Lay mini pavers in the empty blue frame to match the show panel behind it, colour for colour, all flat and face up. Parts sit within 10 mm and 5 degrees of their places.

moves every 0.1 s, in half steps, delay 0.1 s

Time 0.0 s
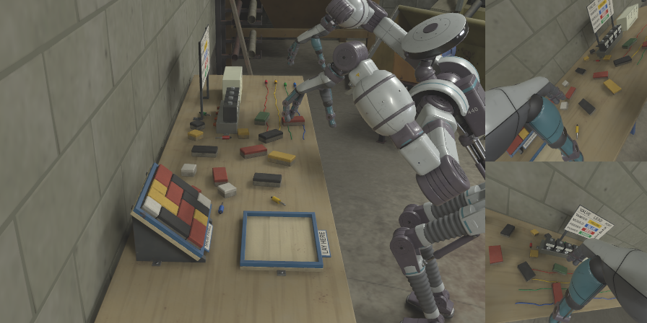C525 R565648800500600500410500545119t521486652i530630654m506630655e645617886 L554654656500600500590499456119t521514652i530370654m506370654e643678597

hold
B500501501
B500504503
B501508507
B501512511
B502517515
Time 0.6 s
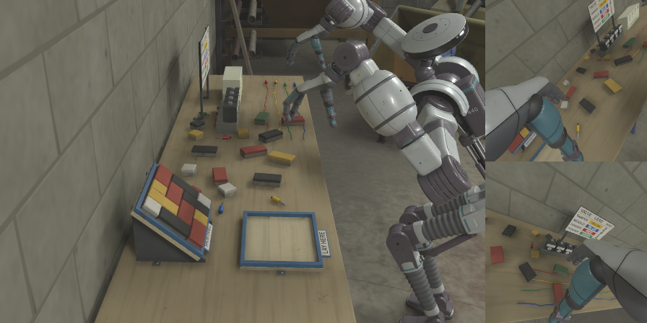C525 R565648798500600500410500544119t521486652i530630654m506630655e643617885 L555654654500600499590499457119t521514652i530370654m506370654e644678595

B502521518
B502524520
B502527523
B502530526
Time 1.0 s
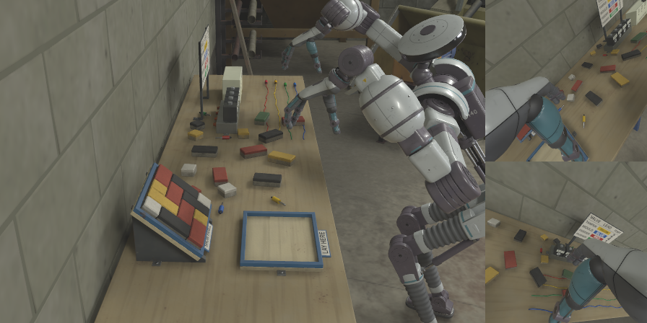C525 R558648783500600500408500539119t521486652i530630654m506630655e632617874 L555654639500600499592499461119t521514652i530370654m506370654e647678585

B502533529
B502535531
B503537532
B503539533
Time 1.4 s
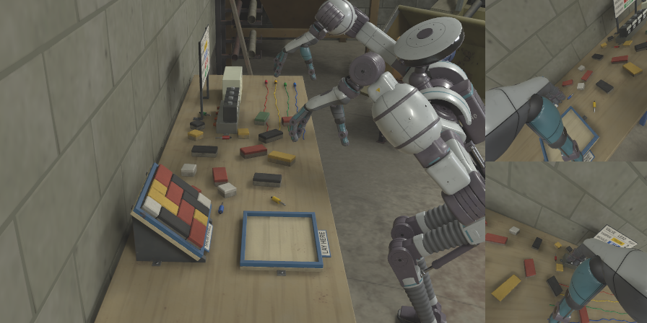C525 R549648759500600500405500532119t521486652i530630654m506630655e616617855 L558654615501600499595499469119t521514652i530370654m506370654e655678568

B503540535
B502540536
B502540535
B503541535
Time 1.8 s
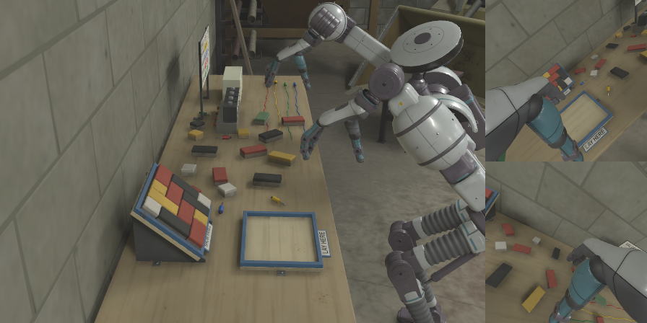C525 R541648728501600500402501522119t521486652i530630654m506630655e598617830 L564654585501600500598499478119t521514652i530370654m506370654e665678549

B503540534
B503539534
B502537532
B502535531
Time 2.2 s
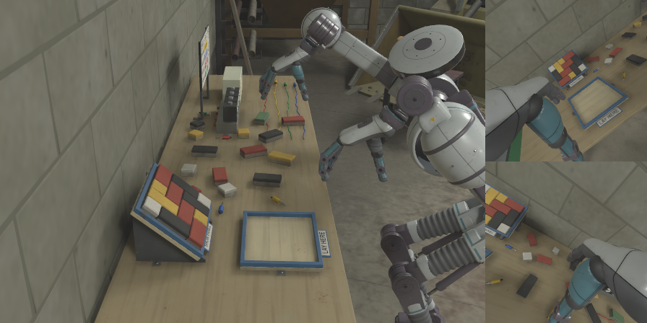C525 R536648696501600500401500512119t521486652i530630654m506630655e582617804 L573655556501600500599499488119t521514652i530370654m506370654e677678530

B502532528
B503530526
B502527523
B502523520
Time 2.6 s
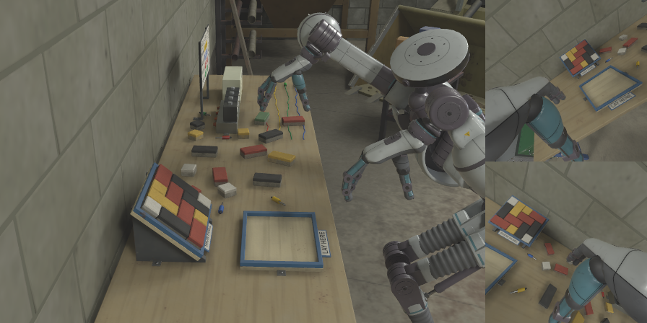C525 R535648666500600500400500503119t521486652i530630654m506630655e570617776 L585654531500600500600500497119t521514652i530370654m506370654e691678513

B502520517
B502516514
B501512511
B500508507
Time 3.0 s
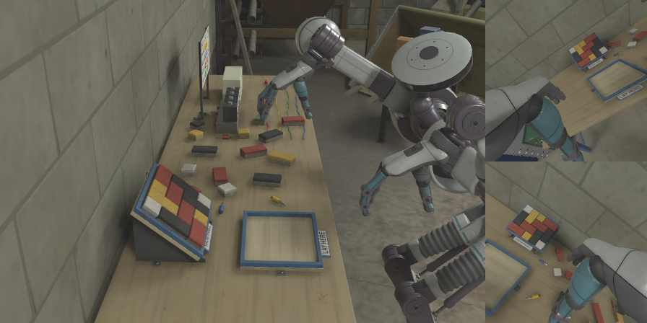C525 R535648652500600500400500499119t521486652i530630654m506630655e566617765 L590654519500600500600500501119t521514652i530370654m506370654e696678507

hold
hold
hold
hold
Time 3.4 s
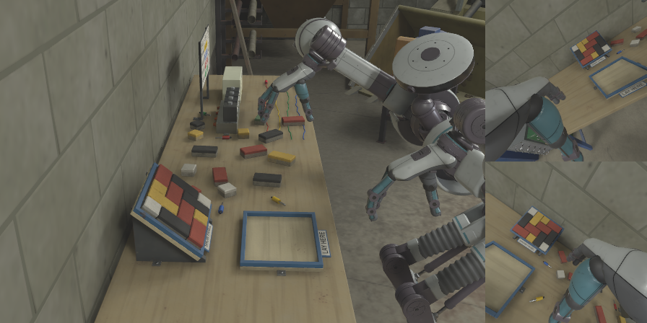C525 R535648648500600500400500498119t521486652i530630654m506630655e565617762 L592654516501600500600499503119t521514652i530370654m506370654e698678505

hold
hold
hold
hold
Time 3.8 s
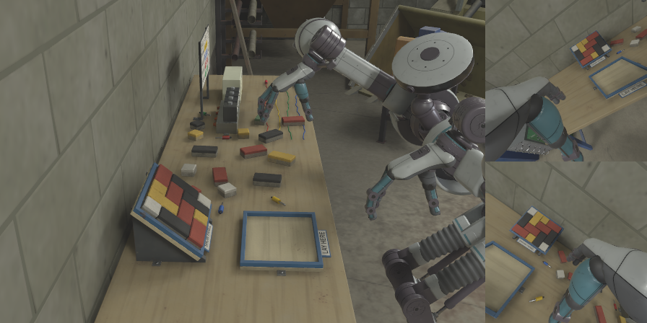C525 R535648648500600500400500498119t521486652i530630654m506630655e565617762 L592654516501600500600499503119t521514652i530370654m506370654e698678505

hold
R497506512500504500500t500502501i500498501m500497500
R494514524500508500500t500506501i500494501m500494500
R489526541500514500500t500509501i500491501m500491500
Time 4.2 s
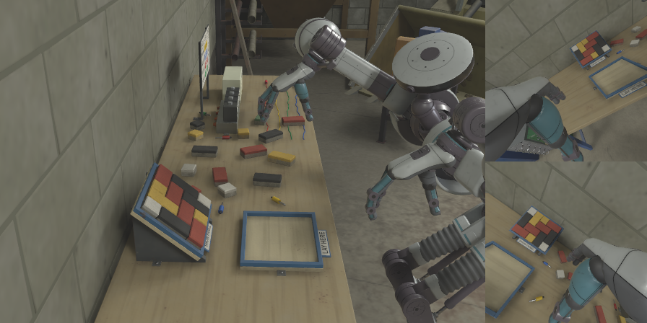C525 R535649649500600500400500499119t521487652i530629654m506630654e565617762 L592654516501600500600499503119t521514652i530370654m506370654e698678505

R485534557500520500500t500510501i500490500m500490500
R481544572500526500500t500510500i500490500m500489500e510518548
R478550584500528500500t500511500i500490500m500489500e515522558
R476556592500532500500t500511500i500490500m500489500e514530560
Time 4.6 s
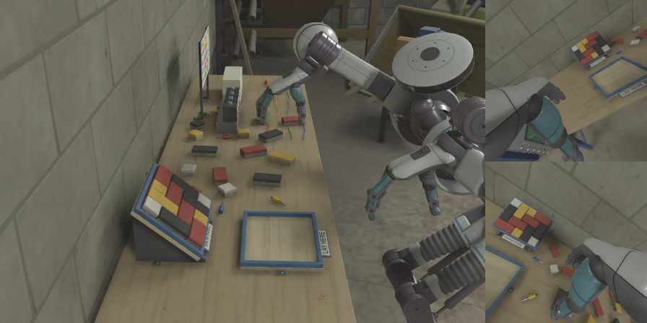C525 R532655660500600500401500512098t522499653i530616655m506618654e566621770 L592654516501600500600499503119t521514652i530370654m506370654e698678505

R477558597500534500500t500511500i500490500m500489500e516532561
R475558596502534501500t500501500i500501500m500499500e516532559
R475558596503534499500t500508500i500496500m500498500e518530555
R475558596503534499500t499500500i500498500m500498500e519532553
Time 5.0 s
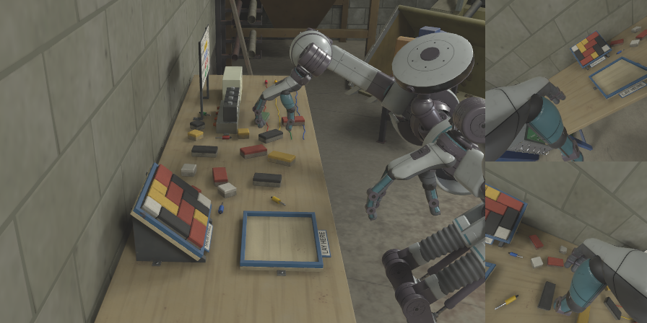C525 R527667679500600499406500535075t522511653i530606655m506606654e569627783 L592654516501600500600499503119t521514652i530370654m506370654e698678505

R475558596500534500500t500503500m500495500e521536554
R475558596500532500500m500499500e521538552
R475558596502532501500t501509500i500495500m500498500e522536551
R477560597503534499500t500500499i500499500e522536546
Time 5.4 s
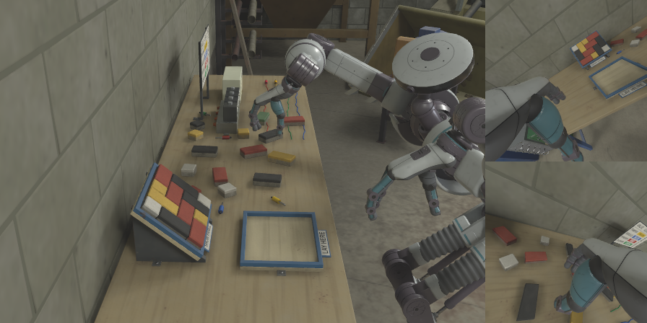C525 R522679699500600499417501556071t521513653i530604655m506603655e574635795 L592654516501600500600499503119t521514652i530370654m506370654e698678505

R475558596502534501500t500501500i500499500e530516543
R475560596502534501500t499497500m500499500e533504540
R475556596502534501500i500499500m500499500e531508539
R476556592500532500500e524528536
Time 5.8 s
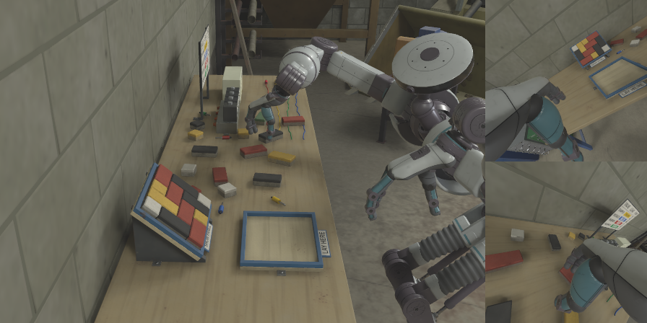C525 R517692719500600499433501575067t521515653i530602655m506602655e580639804 L592654516501600500600499503119t521514652i530370654m506370654e698678505

R477558590500530500500e521534533
R480554578502528501500e517528527
R484544565502524501500
R487532547502516501500
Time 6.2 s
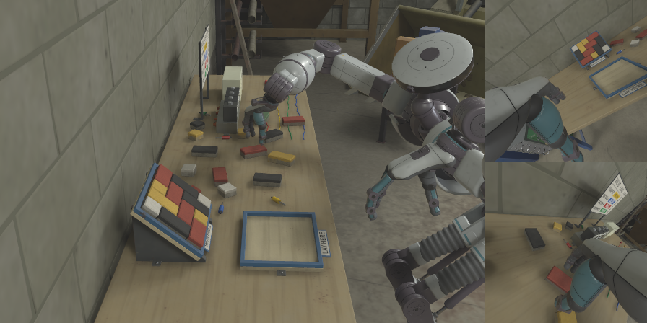C525 R512703738500600499452501587067t521514653i530601655m506602655e585645811 L592654516501600500600499503119t521514652i530370654m506370654e698678505

R493524532502510501500
R495514517502506501500
hold
hold
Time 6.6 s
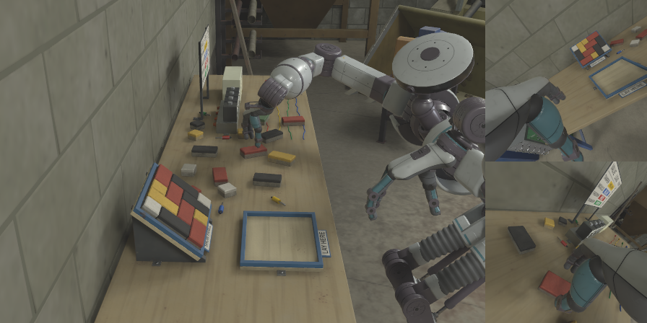C525 R510709745500600500460500591067t521514653i530601655m506602655e586648814 L592654516501600500600499503119t521514652i530370654m506370654e698678505

R501498498500500500500
R503502499t500502500i500498500m500498500
R503516499t500505500i500495500m500495500
R503532497m500495500
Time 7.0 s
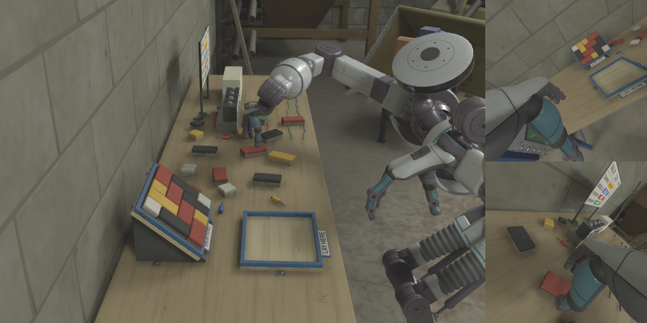C525 R510709745500600500460500592066t521515653i530601655m506601655e586648813 L592654516501600500600499503119t521514652i530370654m506370654e698678505

R502540496t500504500i500495500m500495500
R501538498t500504500i500495500m500495500e496508498
R500526500t500504500i500494500m500495500e498504499
R500512500t500504500i500494500m500495500
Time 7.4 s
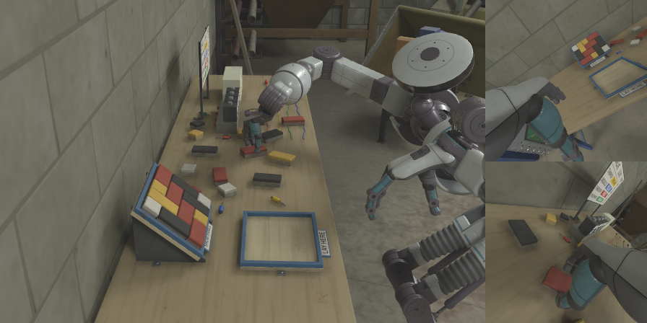C525 R511716744500600500460500592054t521520653i530594655m506595655e585651813 L592654516501600500600499503119t521514652i530370654m506370654e698678505

Rt500504500i500494500m500495500
Rt500504500i500499500m500495500
Rt500500499i500498500m500499500
Rt501508499i500494499m500498499
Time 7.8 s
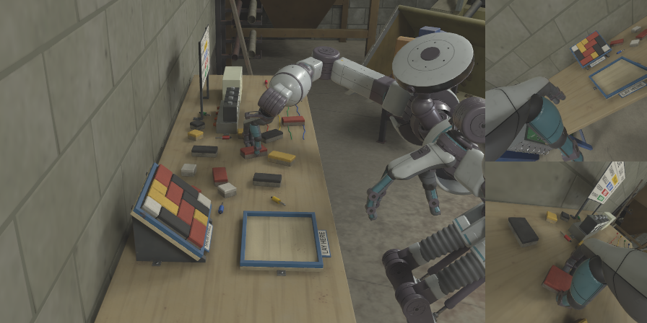C525 R511717744500600500460500592046t521523654i530589655m506589655e585651813 L592654516501600500600499503119t521514652i530370654m506370654e698677505

Rt501516497i500488497m500496498
Rt502522496i500485496m500494498
R500498500m500494498
R500488500t502522496i500485497m500493499
R500472500
R501450498m500493498
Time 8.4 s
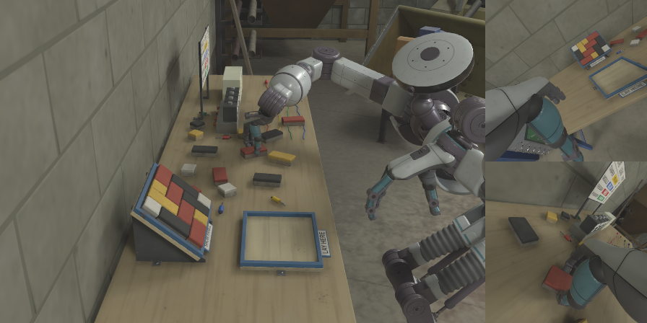C525 R511717744500600500460500592043t521525653i530587655m506588654e585651813 L592654516501600500600499503119t521514652i530370654m506370654e698677505

R501434492500498500500
R500430463500490500500e491464481
R501440431500484500500e477460467
R500462402500478500500e463470454
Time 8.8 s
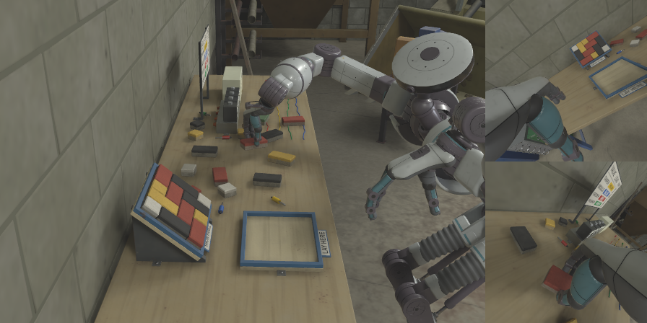C525 R511706742500600500457500590043t521525653i530587655m506588655e585647812 L592654516501600500600499503119t521514652i530370654m506370654e698677505

R500484392500474500500e454482444
R500494387500472500500e452484439
R500496387500474500500e453484437
R502496388500474500500e454490435
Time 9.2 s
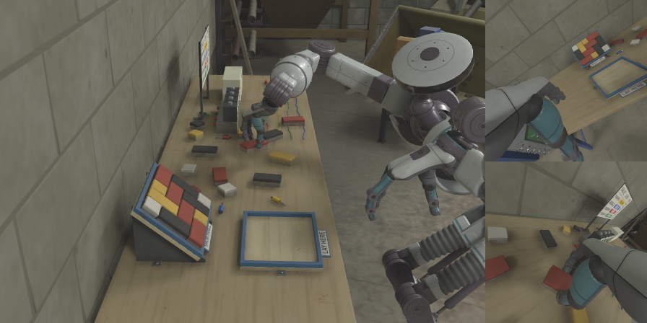C525 R510701721500600500442500582043t522525653i530587655m506588655e576642801 L592654516501600500600499503119t521514652i530370654m506370654e698677505

R502496388500474500500e456490434
R500498387498472499500e458494430
R500496387498472499500e460494429
R502498388497472501500e464492426
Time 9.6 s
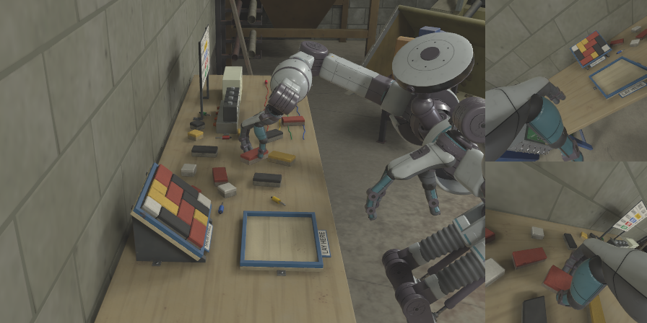C525 R510701697500600501428500569043t522525653i530587655m506588655e566640786 L592654516501600500600499503119t521514652i530370654m506370654e698677505

R502496388499474502500e465490423
R502494388499474502500e469490424
R502496388498474499500e471496425
R501496390498472499500e473500424
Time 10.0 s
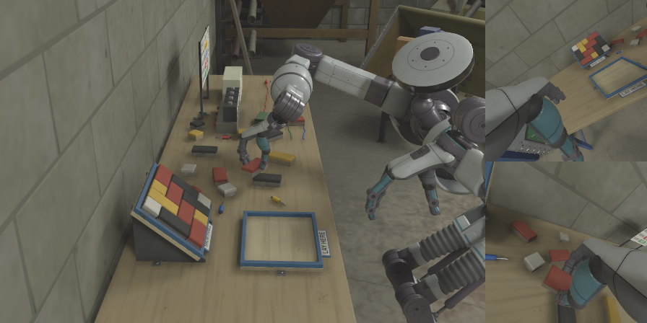C525 R511701674500600501416500554043t522525653i530587655m506588655e559638770 L592654516501600500600499503119t521514652i530370654m506370654e698677505

R501496390497472501500e476500423
R502498388497474501500e479500422
R500496387499474502500e481500421
R502498388500472500500e484500419
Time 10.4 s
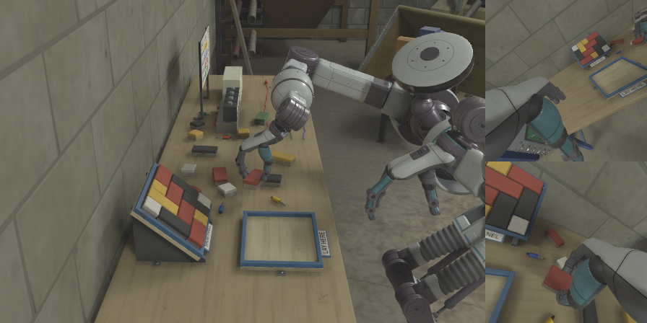C525 R510701651500600500407500537043t522525653i530587655m506588655e554638754 L592654516501600500600499503119t521514652i530370654m506370654e698677505

R499496389497472501500e487504423
R500498392497474501500e489508424
R500502398497476501500e491512424
R499504409499478502500e495506435
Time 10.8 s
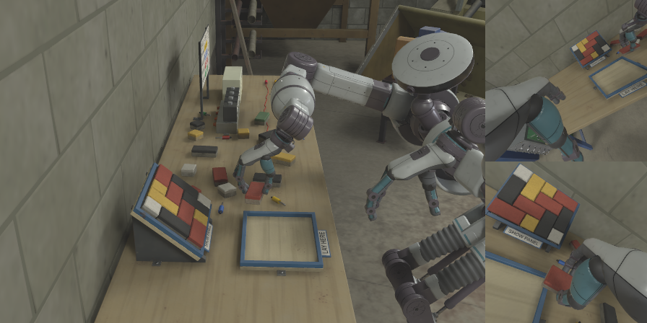C525 R511702628501600501402501518043t522525653i530587655m506588655e551639737 L592654516501600500600499503119t521514652i530370654m506370654e698678505

R501506426499482502500e496508446
R501508446497486501500e497512462
R500508463497490501500e498508473
R499502482
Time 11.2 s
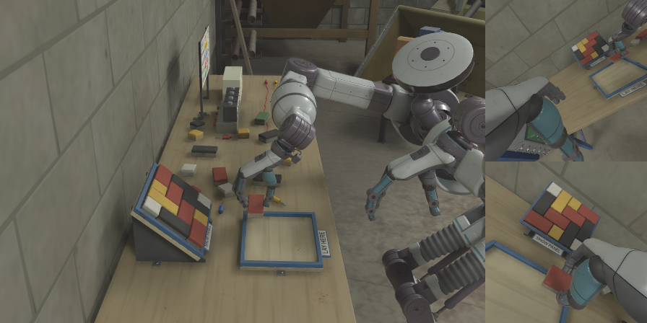C525 R511704611500600501400500505043t522525653i530587655m506588655e550641725 L592655516501600500600499503119t521514652i530370654m506370654e698677505

hold
R499496502
hold
R499498502
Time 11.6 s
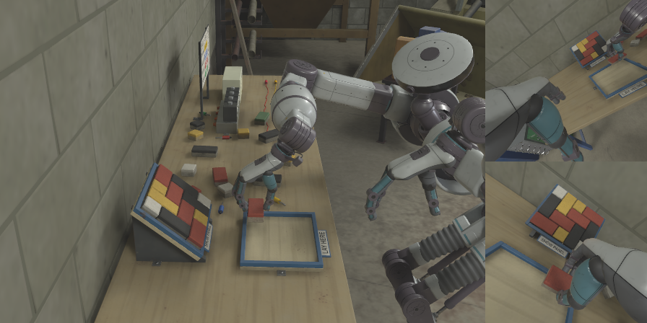C525 R511704609500600500400500503043t522525653i530587655m506588655e550642723 L592654516501600500600499503119t521514652i530370654m506370654e698677505

R499504502
R499510502500502500500
R499514502
R500516500
